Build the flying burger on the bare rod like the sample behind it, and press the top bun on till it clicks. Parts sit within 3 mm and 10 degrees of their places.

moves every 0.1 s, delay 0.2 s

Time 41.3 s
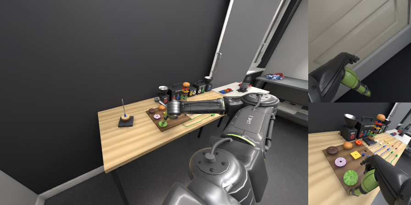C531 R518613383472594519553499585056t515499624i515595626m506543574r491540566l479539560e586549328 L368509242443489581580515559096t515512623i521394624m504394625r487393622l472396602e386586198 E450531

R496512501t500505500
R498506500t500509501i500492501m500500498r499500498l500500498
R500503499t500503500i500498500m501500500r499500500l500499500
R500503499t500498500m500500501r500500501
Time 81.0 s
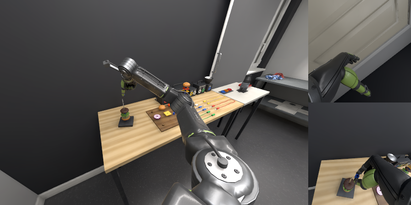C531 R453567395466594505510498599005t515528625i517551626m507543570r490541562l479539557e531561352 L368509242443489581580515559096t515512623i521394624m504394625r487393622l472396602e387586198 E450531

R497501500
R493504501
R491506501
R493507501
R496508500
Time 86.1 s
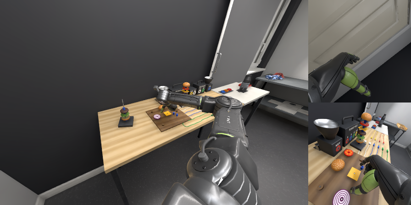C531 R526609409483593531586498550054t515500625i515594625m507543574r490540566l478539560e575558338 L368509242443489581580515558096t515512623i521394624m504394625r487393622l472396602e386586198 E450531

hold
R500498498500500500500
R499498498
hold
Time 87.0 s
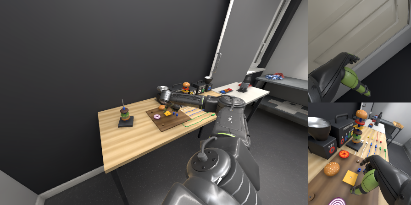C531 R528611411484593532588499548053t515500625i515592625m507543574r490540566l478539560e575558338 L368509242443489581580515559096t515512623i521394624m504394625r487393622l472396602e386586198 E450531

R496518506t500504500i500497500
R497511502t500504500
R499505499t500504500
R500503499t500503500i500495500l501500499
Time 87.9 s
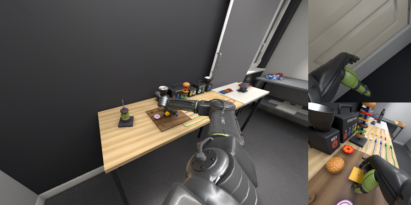C531 R526621414484593532588499548041t516508624i515585625m507543574r490540566l479539560e571563340 L368509242443489581580515559096t515512623i521394624m504394625r487393622l472396602e386586198 E450531

R500497499
hold
R500497499t500504500i500495500
Ri500495500
Rt500503500i500495500
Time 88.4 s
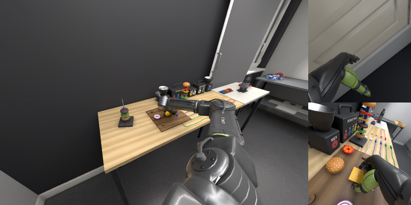C531 R526621414484593532588499548035t516511624i515579625m507543574r490540566l479539560e571563340 L368509242443489581580515558096t515512623i521394624m504394625r487393622l472396602e386586198 E450531

Rt500504500i500496500
R500498499t500501500i500499500
Rt500506499i500495499m500500499r500500499l500500499
Rt500507499i501494499m500500497r500500497l500500497
Rt500508499i501493499
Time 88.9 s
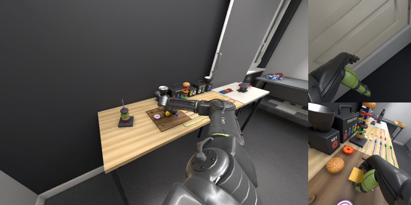C531 R526621414484593532588498548030t515514625i515575625m507543574r490540566l479539560e571563340 L368509242443489581580515559096t515512623i521394624m504394625r487393622l472396602e386586198 E450531

Ri501493499m500500497r500500497l500500497
R500497499t500509499i500491499m500500497r500500497l500500498
R500490499t501511499i501489498m500500497l500500498
R499481498t501512499i501488498m500500497r499500497l501501498
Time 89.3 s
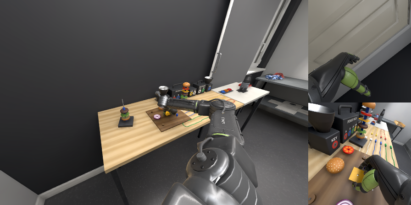C531 R526621414484593532588498548028t515515624i515574625m507543570r491540562l479540556e571563340 L368509242443489581580515559096t515512623i521394624m504394625r487393622l472396602e386586198 E450531

R492472496500497500500m500500497l501501498
R483467494500493500500m500500497r500501497l500501498
R472468491501488500500m500500497l500500498
R464471489501484500500r500501498l500501498
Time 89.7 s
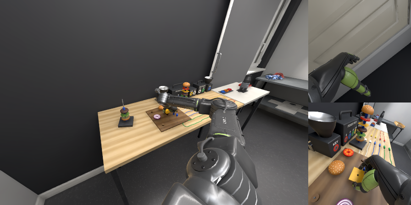C531 R524612413483593532586499551028t515515624i515574625m507543566r490540559l479540554e571562340 L368509242443489581580515559096t515512623i521394624m504394625r487393622l472396602e386586198 E450531

R463476489500483500500
R465480489500482500500m500501499r499501499l500501499
R467482490500482500500
R468483490500482500500e492498505
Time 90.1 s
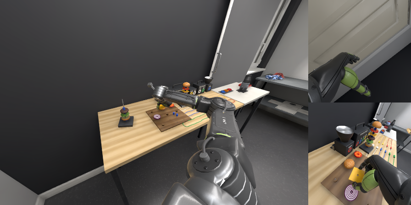C531 R508601409476593527572498570028t515515624i515574625m507543564r490541557l479541551e568563342 L368509242443489581580515559096t515512623i521394624m504394625r487393622l472396602e387586198 E450531

R469483490500482500500e493498504
R470482491501482500500
R470482491500482501500
R470481491500482501500
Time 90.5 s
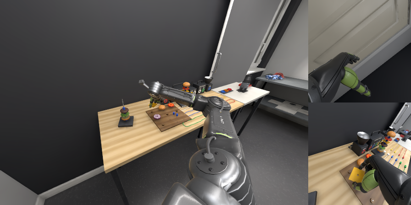C531 R494593405470593519550498587028t515515624i515574625m507544563r490542556l478542551e565563343 L368509242443489581580515559096t515512623i521394624m504394625r487393622l472396602e386586198 E450531

R470479491500483500500
R470478491501483500500
R469476491501482501500
R467474491500482501500
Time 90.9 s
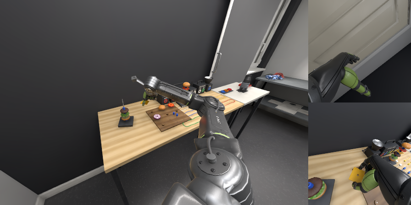C531 R480585402466593510525498597028t515515624i515574625m507544563r490542556l478542551e558564346 L368509242443489581580515559096t515512623i521394624m504394625r487393622l472396602e386586198 E450531

R466473490500484500500
R465474490500486500500
R471480492500490500500
R480488494501494500500
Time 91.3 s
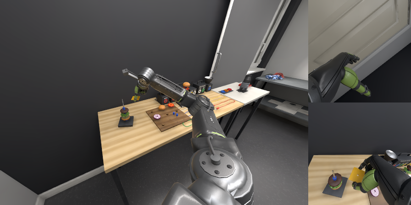C531 R465574398464593501499498600028t515515624i515574625m507544563r490542556l478542551e547564350 L368509242443489581580515559096t515512623i521394624m504394625r487393622l472396602e386586198 E450531

R490493496
hold
R501499498500500501500
hold
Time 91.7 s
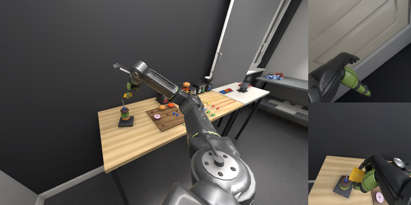C531 R458570396464593499491498600028t515515624i515574625m507544563r490542556l478542551e542563351 L368509242443489581580515559096t515512623i521394624m504394625r487393622l472396602e387586198 E450531

hold
hold
hold
R490501498
R480503497
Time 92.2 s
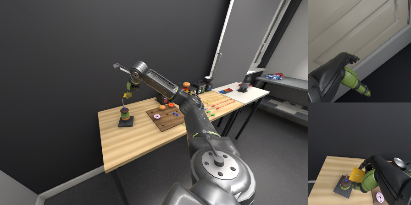C531 R458570396464593499491498600028t515515624i515574625m507544563r490542556l478542551e542563351 L368509242443489581580515559096t515512623i521394624m504394625r487393622l472396602e387586198 E450531

R478504497
R482505497
R489506497
R496507498
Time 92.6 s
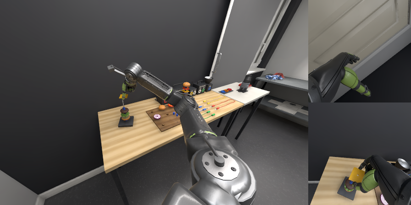C531 R450573395464593498491498600028t515515624i515574625m507544563r490542556l478542551e535565351 L368509242443489581580515559096t515512623i521394624m504394625r487393622l472396602e387586198 E450531

R500506498
R501505499
R500504499
R500503499
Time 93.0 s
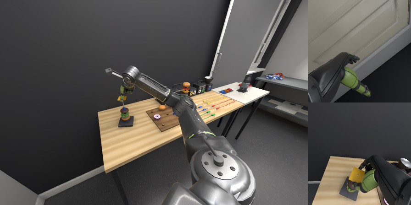C531 R448576395464593499491498600028t515515624i515574625m507544563r490542556l478542551e534566351 L368509242443489581580515559096t515512623i521394624m504394625r487393622l472396602e387586198 E450531

R501501498
R501500498
hold
hold
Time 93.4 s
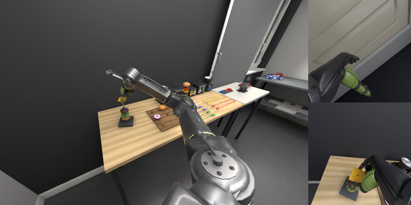C531 R448577395464593499491498600028t515515624i515574625m507544563r490542556l478542551e535567351 L368509242443489581580515559096t515512623i521394624m504394625r487393622l472396602e387586198 E450531

R500505499
R500513499
R501520499e505505499
R501524499e507504499
R500523499e506507498
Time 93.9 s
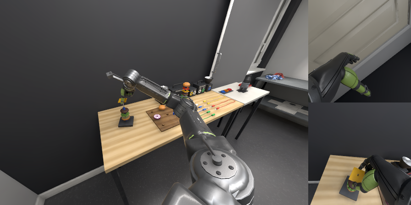C531 R448582395464593499491498600028t515515624i515574625m507544563r490542556l478542551e537568351 L368509242443489581580515559096t515512623i521394624m504394625r487393622l472396602e387586198 E450531

R500518498500499500500
R500511498
R500505499
hold
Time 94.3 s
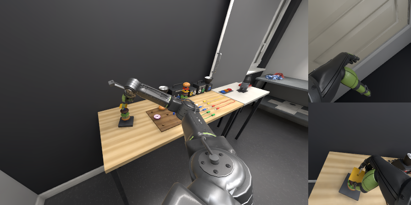C531 R448592395464593498490498600028t515515624i515574625m507544563r490542556l478542551e539571350 L368509242443489581580515558096t515512623i521394624m504394625r487393622l472396602e387586198 E450531

R501499499
hold
hold
R500498499t500509499i501491499m500501499r500501499
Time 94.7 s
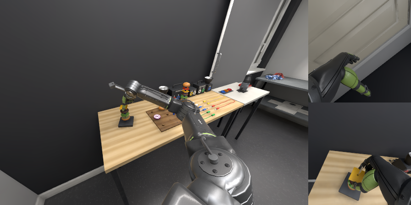C531 R448592395464593498490498600028t515515624i515574625m507544563r490542556l478542551e539571350 L368509242443489581580515559096t515512623i521394624m504394625r487393622l472396602e387586198 E450531

Rt500503500i500497500m500501500r500501500
R500497499t500499500i500501500m500499500r500499500
R502497499t500497500i500503500m500499501r500499500
R510496499t500495500i500505500
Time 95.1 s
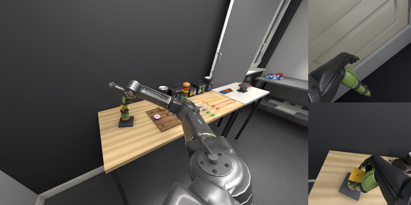C531 R448592395464593498490498600030t515515625i515574625m507545563r490543556l478542551e539571350 L368509242443489581580515559096t515512623i521394624m504394625r487393622l472396602e387586198 E450531

R520494500t500495500i500507500m500499505r500500503l500498504
R530494502500502500500t500498500m500500506r500499504l500499503
R538496503500503500500i500503500m500500506r500499507l501498506
R546499504500506500500t500501500m500500506l501499504
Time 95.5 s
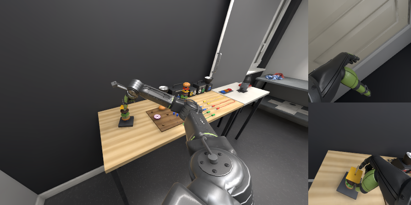C531 R454591395464593499491498600037t515510625i515581625m507543566r490541558l478540553e546570349 L368509242443489581580515558096t515512623i521394624m504394625r487393622l472396602e387586198 E450531

R552504504500510500500t500501500r500500504l501499504
R553509505499514500500r500500502
R552513506499515500500r500500502l500500502
R552515506500517499500m500500501
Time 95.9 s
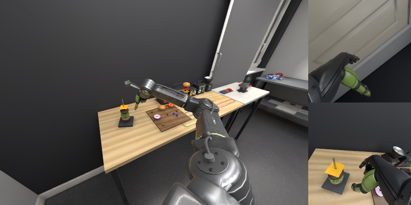C531 R475592398464593503503498600037t515511625i515582625m507543573r490540564l479539558e564564343 L368509242443489581580515558096t515512623i521394624m504394625r487393622l472396602e387586198 E450531

R551514505500518499500r500500501
R551513505499518499500
R551513505499518499500
R552512505500519500500
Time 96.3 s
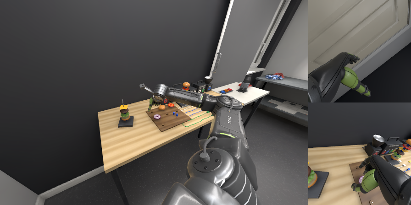C531 R498599401466593512529498596037t515511625i515582625m507543574r490540566l478539560e577555336 L368509242443489581580515558096t515512623i521394624m504394625r487393622l472396602e386586198 E450531

R553511505500519500500e515483485
R553510505500517499500e514485485
R553510506500516499500
R550510506500514500500
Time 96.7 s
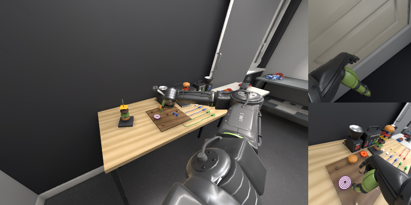C531 R521604404471593521555499584037t515511625i515582625m507543574r490540566l478539560e585546329 L368509242443489581580515558096t515512623i521394624m504394625r487393622l472396602e386586198 E450531

R546511505500512500500
R536509504500508499500
R524506503500505499500
R512502501
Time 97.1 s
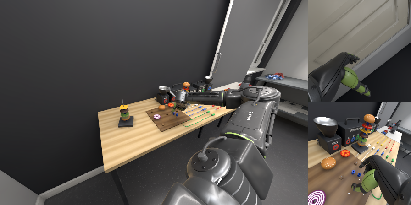C531 R543609407476593526570498571037t515511625i515582625m507543574r490540566l478539560e588541324 L368509242443489581580515558096t515512623i521394624m504394625r487393622l472396602e386586198 E450531

hold
hold
hold
hold
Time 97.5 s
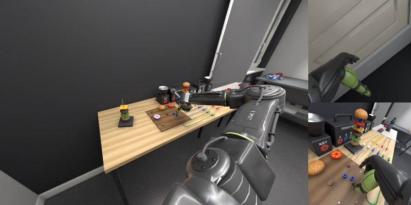C531 R547611408477594527572498569037t515511625i515582625m507543574r490540566l478539560e588540324 L368509242443489581580515559096t515512623i521394624m504394625r487393622l472396602e386586198 E450531

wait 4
R499499499
hold
R499499499
hold
hold
R498501500t500505500i500495500
R497504501
R497505502i501495500
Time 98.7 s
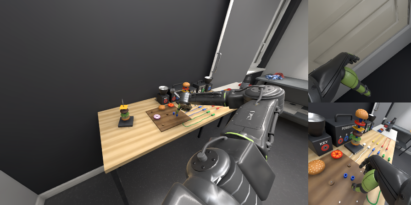C531 R547611408477594527572498569037t515511625i515582625m507543574r490540566l478539560e588541324 L368509242443489581580515559096t515512623i521394624m504394625r487393622l472396602e386586198 E450531

R497506502t500504500i501495500
R498506501t500504500i500495500
R498506500t500504500i500495500
R498506500t500504500i500495500
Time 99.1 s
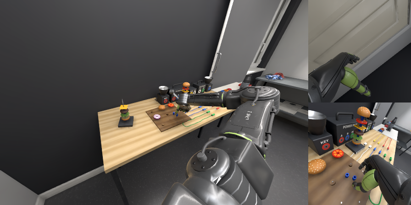C531 R546614409477594526572498569028t515517625i515575625m507543574r490540566l478539560e587543326 L368509242443489581580515559096t515512623i521394624m504394625r487393622l472396602e386586198 E450531

R499506500t500504500i500495500
R499506500t500504500i500495500
R499506499t500505500i500495500
R499505499t500505500i500495500
